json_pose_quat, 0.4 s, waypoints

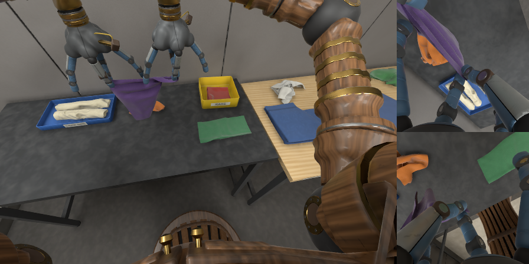R 630 -21 308, 0 1 -100, -98 -17 0, 0, tips 0 -3 178, 115 0 177, -13 4 181, -115 0 177. L 630 221 308, 0 -1 -100, -98 -17 0, 0, tips 0 9 182, 116 0 177, -3 -8 183, -116 0 177. Base. Head -10 54. Camera 110 -11 649, 58 -10 -81, -17 -99 0
{"right": {"position": [0.630, -0.021, 0.308], "rotation": [0.005, -0.766, 0.642, 0.004], "gripper": 0.000, "thumb": [0.000, -0.003, 0.178], "index": [0.115, 0.000, 0.177], "middle": [-0.013, 0.004, 0.181], "ring": [-0.115, 0.000, 0.177]}, "left": {"position": [0.630, 0.221, 0.308], "rotation": [0.002, 0.766, -0.643, 0.003], "gripper": 0.000, "thumb": [0.000, 0.009, 0.182], "index": [0.116, 0.000, 0.177], "middle": [-0.003, -0.008, 0.183], "ring": [-0.116, 0.000, 0.177]}, "base": [0.000, 0.000, 0.000], "head": [-0.172, 0.942]}

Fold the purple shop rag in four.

{"right": {"position": [0.630, -0.023, 0.308], "rotation": [0.003, -0.765, 0.644, 0.002], "thumb": [0.000, 0.009, 0.171], "middle": [0.000, -0.019, 0.168], "ring": [-0.116, 0.000, 0.177]}, "left": {"position": [0.630, 0.222, 0.307], "rotation": [0.002, 0.766, -0.642, 0.002], "thumb": [0.000, -0.009, 0.172], "index": [0.116, 0.000, 0.176], "middle": [0.000, 0.017, 0.170]}}
